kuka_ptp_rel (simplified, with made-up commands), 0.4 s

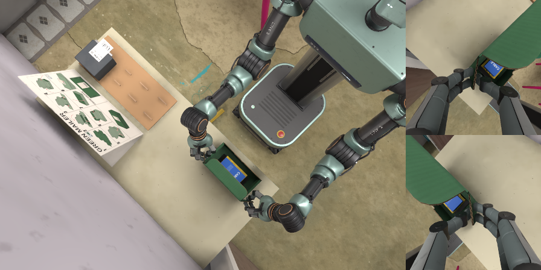R joints 29 -9 81 16 -97 51, 608 -81 1004, 20 41 -89, 73 -67 -14, 0, tips 0 -8 145, 12 6 146, -12 8 147. L joints 29 3 82 28 -98 50, 608 163 1003, 20 -41 -89, -73 -67 14, 0, tips 0 8 145, 12 -7 146, -12 -8 146. Torso joints 841. Base. Camera 677 -25 2337, -9 -9 -99, -72 70 0

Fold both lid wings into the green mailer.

R: PTP_REL {A1 -1.19, A2 0.27, A3 1.51, A4 1.52, A5 0.61, A6 4.17}
R: SET_thumb({thumb_x 0.0, thumb_y -0.8, thumb_z 1.0})
L: PTP_REL {A1 -1.39, A2 -0.20, A3 1.99, A4 -0.11, A5 0.90, A6 4.44}
